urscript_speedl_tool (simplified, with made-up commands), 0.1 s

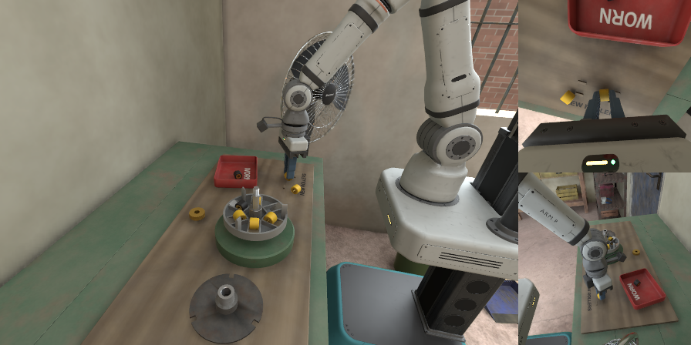R 101 377 664, 0 100 0, -21 0 98, 17. Camera 413, 2 50 87, 100 -3 0

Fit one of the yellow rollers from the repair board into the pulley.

speedl(in_tool([0.016, -0.028, -0.068, 0.00, -0.01, -0.08]), a=5)
rq_move(231)
